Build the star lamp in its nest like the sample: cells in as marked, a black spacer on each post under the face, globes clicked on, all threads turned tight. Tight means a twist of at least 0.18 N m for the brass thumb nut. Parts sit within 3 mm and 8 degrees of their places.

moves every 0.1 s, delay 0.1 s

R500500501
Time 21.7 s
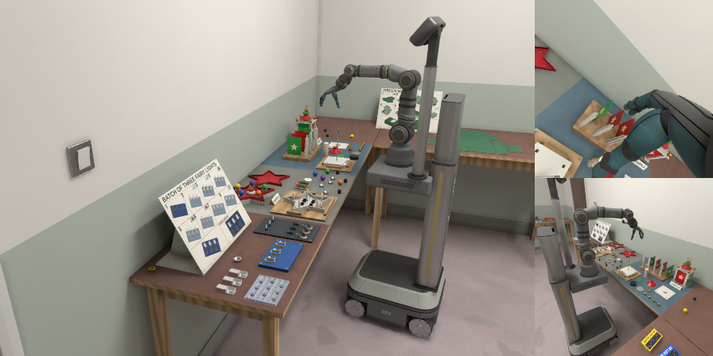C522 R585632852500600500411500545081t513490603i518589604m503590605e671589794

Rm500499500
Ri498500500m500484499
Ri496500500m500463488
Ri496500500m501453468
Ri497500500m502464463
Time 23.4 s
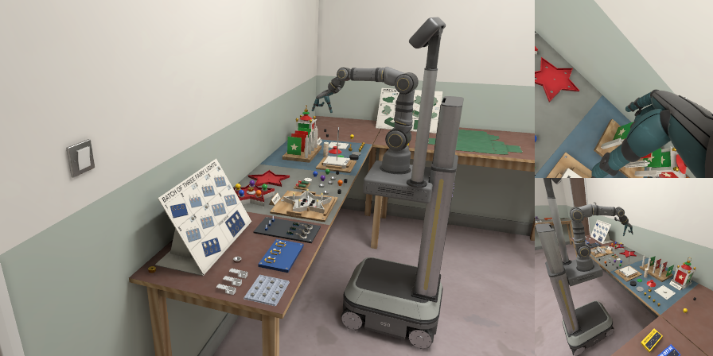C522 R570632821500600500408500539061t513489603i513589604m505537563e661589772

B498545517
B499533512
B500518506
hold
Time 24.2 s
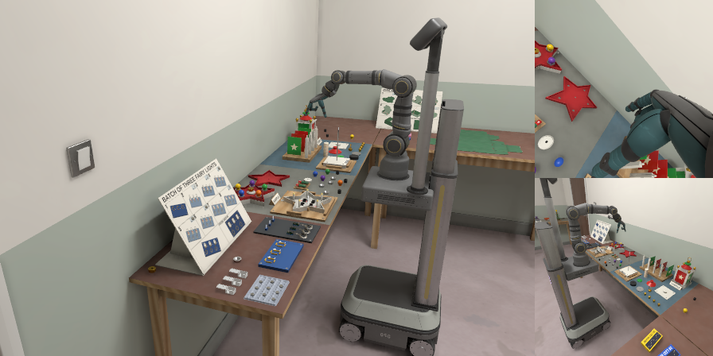C522 R561632799500600500406500535061t513489603i513589604m505537563e653589752

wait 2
R500501501
R500506501e500506500
R500513501e500513500
R499520500e500520500
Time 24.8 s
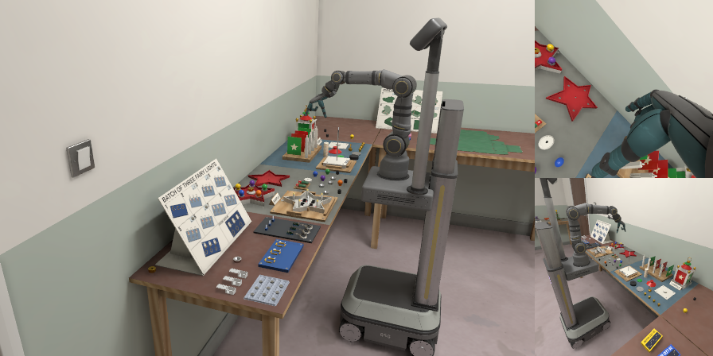C522 R561633799500600500406500535061t513489603i513589604m505537563e653589752

R499525500e500523500
R499529500e500524500
R500527501e500524500
R500524501e500524500
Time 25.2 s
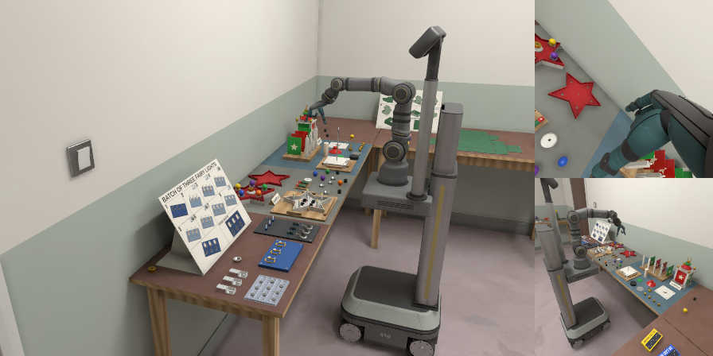C522 R561642799500600500406500535061t513489603i513589604m505537563e653597752

R500523501e500524500
R499523501e500524500
R499524501e500524500
R500523501e500524500
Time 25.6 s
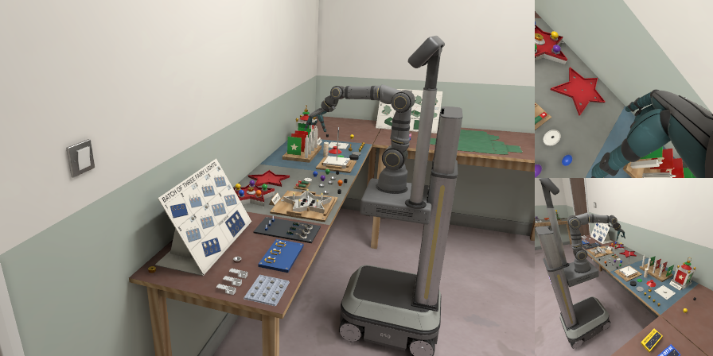C522 R561651799500600500406500535061t513489603i513589604m505537563e653606752

R500524500e500524500
R500524500e500524500
R499524500e500524500
R500524501e500524500
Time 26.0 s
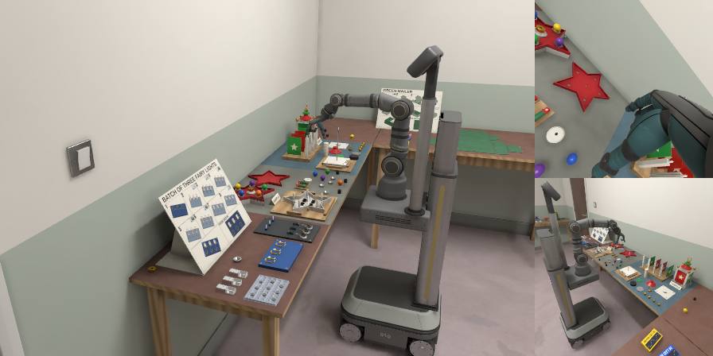C522 R561661799500600500406500535061t513489603i513589604m505537563e653615752

R500523501e500524500
R500519501e500524500
R500513501e500520500
hold
